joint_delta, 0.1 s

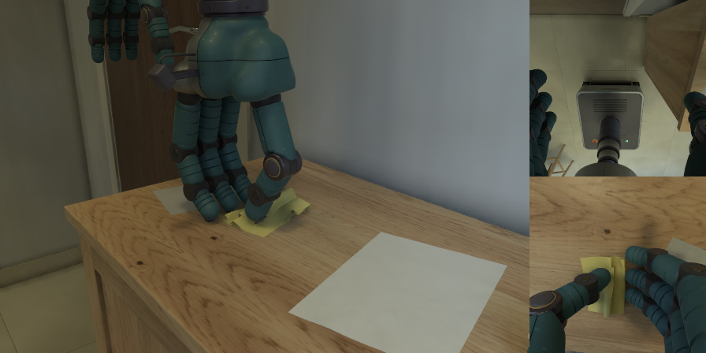R joints 21 46 -11 103 -24 23 -107, 597 -483 31, 1 0 -100, -18 98 0, 23, tips 0 -27 232, 37 24 235, 0 25 235, -37 24 235. L joints -34 52 -18 99 -8 39 118, 650 -60 186, 0 0 -100, 0 -100 0, 202, tips 0 120 232, 37 -117 234, 0 -117 234, -37 -117 234. Torso joints 190. Camera 252 -995 279, 57 75 -34, 80 -61 -2

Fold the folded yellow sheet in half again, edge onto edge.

R499500500501500499501493t500505500i500495500m500494500r500495500
